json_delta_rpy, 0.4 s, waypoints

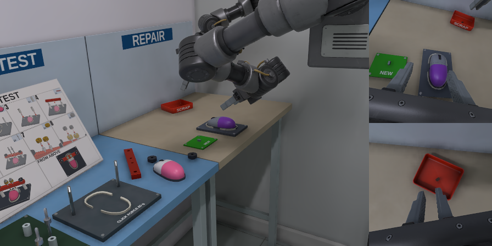R 711 -281 111, 41 10 -91, 23 -97 0, 20. L 420 -71 118, 77 -17 -61, -21 -98 0, 66. Base. Camera 5 1054 474, 45 -83 -33, -89 -46 -5

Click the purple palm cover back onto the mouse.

{"done": true}
